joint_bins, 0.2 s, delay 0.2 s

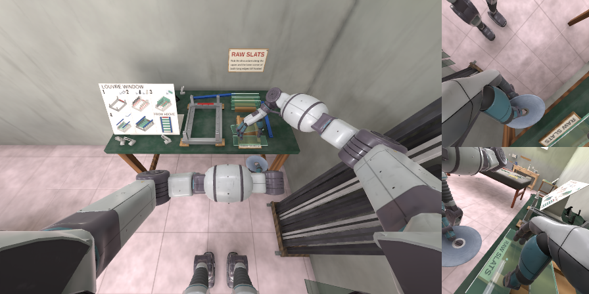R joints 66 34 -68 64 105 -79 -73, 682 -172 50, -21 0 -98, -11 99 2, 88, tips 21 2 153, 34 111 155, 10 111 153. L joints 48 9 -88 102 11 -89 -104, 484 -203 1, 89 -20 -41, 39 -12 91, 0, tips 24 -46 154, 33 -65 154, 8 -62 153. Torso joints 558. Base. Head 0 54. Camera 111 2 728, 58 0 -81, 0 -100 0

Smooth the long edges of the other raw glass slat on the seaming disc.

128 128 128 128 128 128 128 183 128 128 128 128 128 128 128 128 128 132 129 139 122 160 124 111 0 127 129 128 128 128 128 128 128 128 128 128 128 128 128 128
